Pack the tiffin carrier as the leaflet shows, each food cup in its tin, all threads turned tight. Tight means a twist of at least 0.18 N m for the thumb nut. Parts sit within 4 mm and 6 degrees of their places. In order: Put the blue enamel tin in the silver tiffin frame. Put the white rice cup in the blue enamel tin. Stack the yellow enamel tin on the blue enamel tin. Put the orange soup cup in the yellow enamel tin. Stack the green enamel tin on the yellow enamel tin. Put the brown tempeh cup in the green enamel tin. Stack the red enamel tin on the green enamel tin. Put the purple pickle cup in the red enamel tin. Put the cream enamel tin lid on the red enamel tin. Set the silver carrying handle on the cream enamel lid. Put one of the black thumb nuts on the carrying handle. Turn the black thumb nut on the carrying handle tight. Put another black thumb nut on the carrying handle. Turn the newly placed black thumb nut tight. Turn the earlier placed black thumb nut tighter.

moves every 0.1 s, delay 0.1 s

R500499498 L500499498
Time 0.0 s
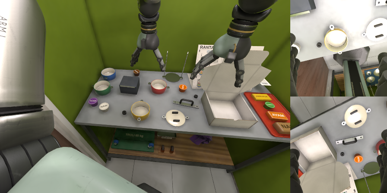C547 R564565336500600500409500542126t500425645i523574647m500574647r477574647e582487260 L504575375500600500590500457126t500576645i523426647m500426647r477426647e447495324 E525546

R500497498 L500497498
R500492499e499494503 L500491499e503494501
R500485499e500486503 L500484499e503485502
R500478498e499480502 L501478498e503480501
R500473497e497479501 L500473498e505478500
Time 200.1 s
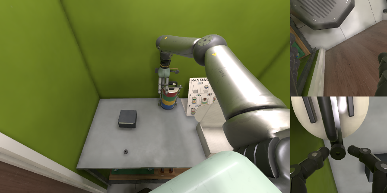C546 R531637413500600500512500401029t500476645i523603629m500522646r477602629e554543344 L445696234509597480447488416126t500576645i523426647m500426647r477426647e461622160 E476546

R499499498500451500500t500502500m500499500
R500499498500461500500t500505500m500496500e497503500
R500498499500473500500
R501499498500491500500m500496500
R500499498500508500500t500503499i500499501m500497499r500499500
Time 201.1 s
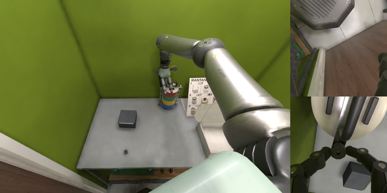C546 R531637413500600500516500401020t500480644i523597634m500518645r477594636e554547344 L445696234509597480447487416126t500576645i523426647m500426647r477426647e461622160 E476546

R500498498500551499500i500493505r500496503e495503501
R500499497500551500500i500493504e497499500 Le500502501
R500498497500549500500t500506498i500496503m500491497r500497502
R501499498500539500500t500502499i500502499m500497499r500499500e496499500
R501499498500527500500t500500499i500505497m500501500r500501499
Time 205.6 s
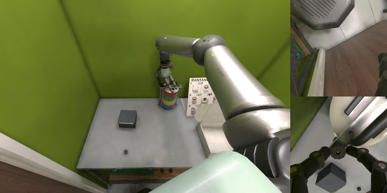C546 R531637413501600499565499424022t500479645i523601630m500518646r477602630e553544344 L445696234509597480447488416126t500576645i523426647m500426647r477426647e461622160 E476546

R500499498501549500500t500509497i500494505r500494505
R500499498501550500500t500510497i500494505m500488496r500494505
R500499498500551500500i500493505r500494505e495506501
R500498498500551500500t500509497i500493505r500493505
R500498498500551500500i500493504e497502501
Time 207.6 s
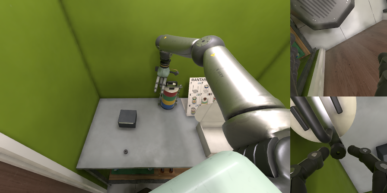C546 R531637413500600499484499401029t500476645i523599632m500522646r477600631e553543344 L445695234509597480447487416126t500576645i523426647m500426647r477426647e461622160 E476546

R500499499501449500500i500503498r500502498e498501500
R499500498500449501500r500501499e499504501
R500499498500451500500t500501500m500499500e497504500
R500498499500460500500t500504500m500495500
R500498498500473500500
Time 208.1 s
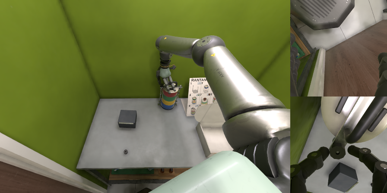C546 R531637413500600499567499426027t500476645i523602629m500521646r477602629e553543344 L445696234509597480447487416126t500576645i523426647m500426647r477426647e461622159 E476546

R500498498501491500500t500504500
R500499498501508500500t500502499m500497499r500499501
R500499498500528500500t500505498i500497502m500492497r500495504
R500499498500543500500t500508497i500494505m500487495r500494505
R500499498500549500500i500494505m500488495r500494505
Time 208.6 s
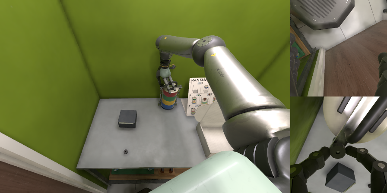C546 R531637413500600499544499410021t500479644i523599632m500518646r477599632e554545344 L445696234509597480447487416126t500576645i523426647m500426647r477426647e461622160 E476546

R500499498500550500500t500510497i500494505m500487495r500494505
R500498498500551500500i500494505m500488496r500493505
R500498498500551499500i500493505r500493505e494504501
R500499498500551499500i500494504r500493504e494502500
R500498498500549500500t500507498i500498502m500490497r500496503e497501500
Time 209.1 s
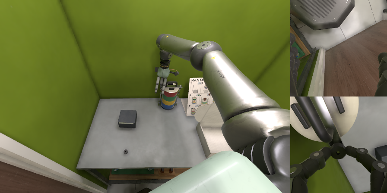C546 R531637413500600499453500412020t500480644i523590639m500518646r477590639e553548344 L445696234509597480447487416126t500576645i523426647m500426647r477426647e461622159 E476546

R501498498500540500500t500502499i500502498m500496499r500501499
R501499497500527500500t500499500i500504497m500500499r500504497e498499499
R500499497500509500500m500500499 Le500502502
R500498498500492500500t500499500i500504497m500501500e499494501
R500499498500472500500t500499500
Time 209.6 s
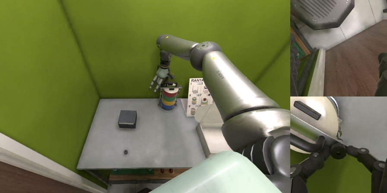C546 R531638413500600499425499434024t500478644i523590640m500519646r477591637e553547344 L445696234509597480447487416126t500576645i523426647m500426647r477426647e461622160 E476546

R500498498500457500500t500498500m500501500
R500499498500451500500m500501500
R499498498500449501500t500499500
R499499498500449501500i500505497m500501500r500502499e500501501
R500499498501450500500m500502500r500505496
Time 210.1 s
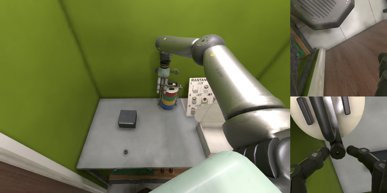C546 R531637413500600499504499400026t500476645i523590639m500520646r477592637e553543344 L445696234509597480447488416126t500576645i523426647m500426647r477426647e461622160 E476546

R501499498500450500500t500499500r500507495e499501501
R500498499500451500500i500510491m500499500r500509493e497502501
R499499498500460500500i500509492m500500501
R499499498500473500500t500503499i500506495m500495499r500502498e498503501
R500499498500491500500t500501500i500504497m500499500r500501499
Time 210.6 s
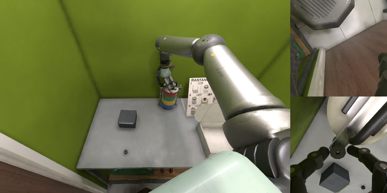C546 R531637413500600499573499431027t500476644i523601630m500521647r477602630e553543344 L445696234509597480447487416126t500576645i523426647m500426647r477426647e461622160 E476546

R501499498500508500500t500504500m500497500
R500498499500528500500t500499500m500499500
R500499498500543500500t500503499i500498501m500494498r500499501
R500500498500550500500t500507498i500495504m500489496r500495505
R500499498500551500500t500509497i500494505m500486495r500494505
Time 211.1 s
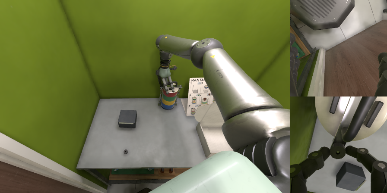C546 R531637413500600499526499404022t500478644i523601631m500518646r477601631e553547344 L445696234509597480447487416126t500576645i523426647m500426647r477426647e461622160 E476546

R500499498500551499500i500494505r500494505e495504500
R500499498500550499500t500508498i500494505r500494505
R500498498500550499500i500494505r500493505e497500501
R500498498500549500500t500506499i500496503m500490497r500496503
R500498498500540500500t500502499i500501499m500497499r500501499e498500500
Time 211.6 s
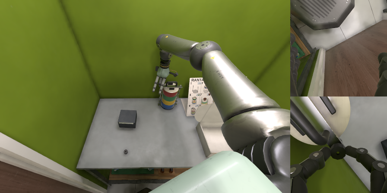C546 R531637413500600499438499422021t500479644i523593637m500517646r477591638e553548344 L445696234509597480447488416126t500576645i523426647m500426647r477426647e461622160 E476546

R501499498500528500500t500500499i500504497m500501500r500505496
R500499498500509500500t500499500i500508494
R500499498500492500500t500499500
R500498498501472500500t500498500i500503497m500500499
R500499498501457500500
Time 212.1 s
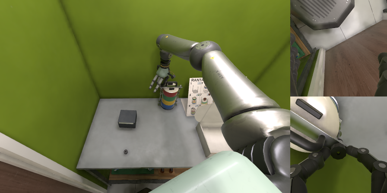C546 R531637413500600499434499425024t500478644i523598633m500519646r477596634e553547344 L445696234509597480447487416126t500576645i523426647m500426647r477426647e461622160 E476546

R500499498500450500500i500499501
R500499498500450500500t500501500
R499498498500449500500
R500498498500450500500t500500501i500501499m500502501r500503498e498497500
R499499498500450501500i500503497m500503501r500504497e497503500
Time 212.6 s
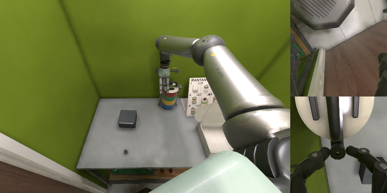C546 R531637413500600499522499403025t500477644i523597634m500520645r477597634e553543344 L445696234509597480447487416126t500576645i523426647m500426647r477426647e461622160 E476546

R500499499500451501500t500498500i500505495m500501501r500505495
R500499499501461500500t500499500m500497501e499502500
R500498498501473500500t500503499i500505496m500496499r500502498
R500499498500491500500t500501500i500505495m500499500r500504497
R500499498500508500500t500504500m500498500
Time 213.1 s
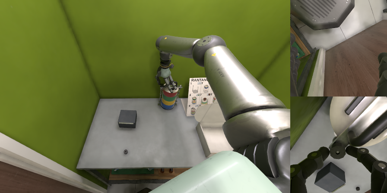C546 R531637413500600499573499432025t500477645i523599632m500519646r477599633e553544344 L445696234509597480447487416126t500576645i523426647m500426647r477426647e461622160 E476546

R499499498500528500500t500501500m500498500
R500499498500543500500t500504499i500502498m500492498r500500499
R500499498500550500500t500507497i500499501m500487495r500495504
R500499499500551499500t500508497i500496503m500487495r500494505
R500499498500550499500t500509497i500494504m500486495r500494505e494506500
